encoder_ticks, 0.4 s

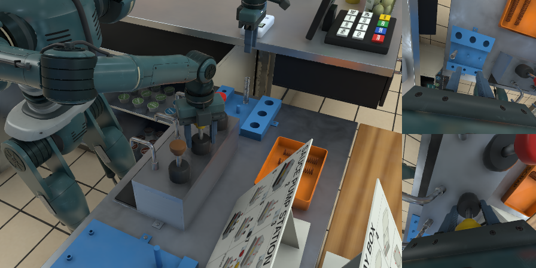R joints 99 8 -112 86 -79 71 123, 455 10 954, 1 -1 -100, 75 66 0, 51. L joints 114 65 -110 100 100 -90 -145, 450 355 1061, -1 -1 -100, 4 -100 1, 34. Torso joints 440. Base. Camera 790 -630 1567, -36 69 -63, 89 45 -1
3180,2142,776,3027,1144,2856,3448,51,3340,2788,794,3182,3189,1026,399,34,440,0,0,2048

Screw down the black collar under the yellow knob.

3164,2145,792,3022,1132,2872,3385,41,3339,2788,794,3182,3188,1028,399,34,441,0,0,2048
